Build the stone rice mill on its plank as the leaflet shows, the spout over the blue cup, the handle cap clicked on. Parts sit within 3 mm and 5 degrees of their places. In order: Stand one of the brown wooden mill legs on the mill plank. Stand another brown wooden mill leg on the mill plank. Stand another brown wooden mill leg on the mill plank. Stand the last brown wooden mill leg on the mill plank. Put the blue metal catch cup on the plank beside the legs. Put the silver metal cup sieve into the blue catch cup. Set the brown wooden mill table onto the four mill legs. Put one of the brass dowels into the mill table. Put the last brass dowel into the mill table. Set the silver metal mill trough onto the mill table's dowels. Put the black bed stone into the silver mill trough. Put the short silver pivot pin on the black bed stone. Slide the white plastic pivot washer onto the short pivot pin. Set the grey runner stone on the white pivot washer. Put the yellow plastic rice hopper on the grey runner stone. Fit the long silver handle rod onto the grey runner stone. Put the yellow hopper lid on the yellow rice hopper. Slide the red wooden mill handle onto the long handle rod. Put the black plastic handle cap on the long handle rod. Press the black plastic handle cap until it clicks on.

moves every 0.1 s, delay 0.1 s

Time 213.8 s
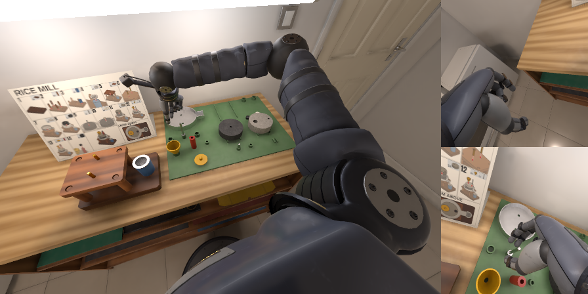C552 R452597367484598487488511599024t515527625i523566626m506566625r490540566l478539560e544536350 L364588217500600500588500453037t515489624i515417625m506456574r490460566l479461560e420540132 E466552

hold
hold
R500500501500501500500 L500500502t500499500i500501500
R503503510499505501500 L502500515499504501500t500491500i500510500
R506507520498509502500 L504501530497508501500t500488500i500512500
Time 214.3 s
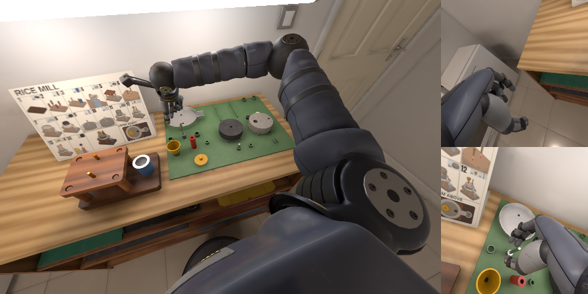C552 R452597369483598487491511599024t515527625i523566626m506566625r490540566l478539560e544537350 L364588220500600500587500451033t515487624i515420625m506456574r490460566l479461560e417540133 E466552

R508510530498513503500 L505502543496510502500t500489500i500512500
R510511536498516503500 L506502550496512503500t500491500i500504500
R511512538497518504500 L508502554496514503500t500498500i500504500
R511512538498518504500 L510502555496514503500t500498500i500504500
R511512538498518504500e495508501 L511501556497514504500i500503500
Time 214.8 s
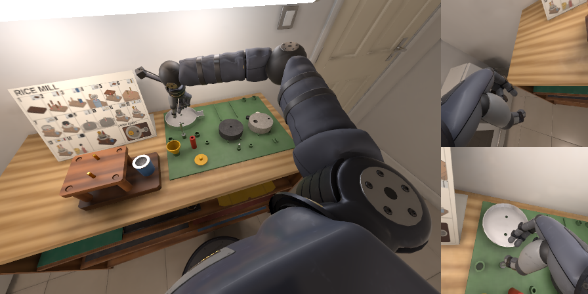C552 R457603387473596489518516597024t515527625i523566626m506566625r490540566l478539560e544542351 L368589245494600493574499433016t515475624i516432625m506456574r490460566l479461560e392544151 E466552

R511511538498518504500e495506500 L512502556497515504500t501487497i501513497m500500498r500500498l500500499
R511512538499518505500e494507500 L514502556497515504500t500498499i500503499m500501500r499500500l499500500
R511512538499518505500 L515502555497515505500t500488497i501512497m500500499r500500498l500500498
R511512538500519505500 L516501555497515505500t499505502i499494502m500500501r500500501l500500501e476516559
R511514537500519504500 L517502554497515505500m500500501e482512559
